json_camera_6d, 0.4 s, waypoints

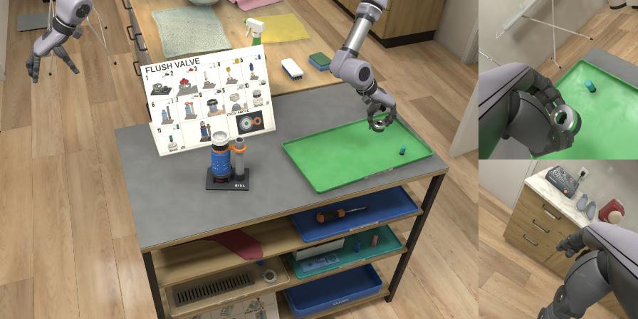R -544 -254 1380, 0 73 69, -95 22 -23, 96, tips 15 -12 123, 26 105 124, 5 106 125, -16 106 122, -40 102 103. L 460 -122 1537, 1 73 68, -99 12 -11, 34, tips 15 -23 124, 23 -72 125, 5 -71 125, -12 -41 57, -27 -39 53. Base. Camera 1916, 0 -73 -68
{"right": {"position": [-0.544, -0.254, 1.380], "rotation": [0.318, 0.649, -0.691, -0.948, 0.220, -0.230], "gripper": 0.096, "thumb": [0.015, -0.012, 0.123], "index": [0.026, 0.105, 0.124], "middle": [0.005, 0.106, 0.125], "ring": [-0.016, 0.106, 0.122], "little": [-0.040, 0.102, 0.103]}, "left": {"position": [0.460, -0.122, 1.537], "rotation": [0.165, 0.667, -0.726, -0.986, 0.121, -0.113], "gripper": 0.034, "thumb": [0.015, -0.023, 0.124], "index": [0.023, -0.072, 0.125], "middle": [0.005, -0.071, 0.125], "ring": [-0.012, -0.041, 0.057], "little": [-0.027, -0.039, 0.053]}, "base": [0.000, 0.000, 0.000]}

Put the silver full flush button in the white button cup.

{"right": {"position": [-0.544, -0.253, 1.380], "rotation": [0.318, 0.651, -0.689, -0.948, 0.220, -0.229], "gripper": 0.096, "thumb": [0.015, -0.012, 0.123], "index": [0.026, 0.105, 0.124], "middle": [0.005, 0.106, 0.125], "ring": [-0.016, 0.106, 0.122], "little": [-0.040, 0.102, 0.103]}, "left": {"position": [0.350, -0.124, 1.481], "rotation": [-0.017, 0.679, -0.734, -1.000, -0.006, 0.018], "gripper": 0.020, "thumb": [0.017, -0.043, 0.119], "index": [0.022, -0.061, 0.123], "middle": [0.005, -0.062, 0.122], "ring": [-0.012, -0.042, 0.056], "little": [-0.027, -0.039, 0.053]}, "base": [0.000, 0.000, 0.000]}
